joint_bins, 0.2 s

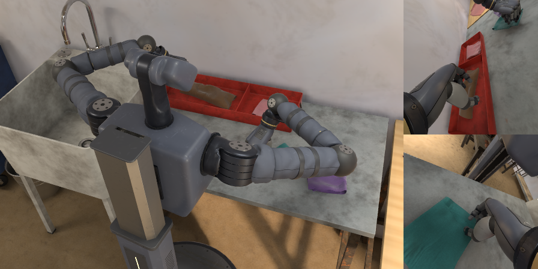R joints 66 49 -76 111 106 -96 -97, 368 -184 18, 8 -3 -100, -93 35 -9, 9, tips 15 30 123, 15 64 124, 6 44 67, -10 41 60, -21 40 54. L joints 88 68 -82 114 101 -55 -21, 497 211 152, 12 -4 -99, -46 89 -9, 24, tips 15 -20 124, 15 -74 125, 6 -43 74, -10 -40 66, -21 -39 59. Torso joints 606. Base. Camera -631 -555 1141, 62 38 -68, 48 -88 -6

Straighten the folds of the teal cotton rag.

128 128 128 128 128 128 128 40 128 128 128 128 128 128 128 128 129 128 128 128 128 128 129 128 128 128 128 128 128 128 64 128 128 128 128 128 128 128 128 128 128 128 128 128 128 128 128 128 128 128
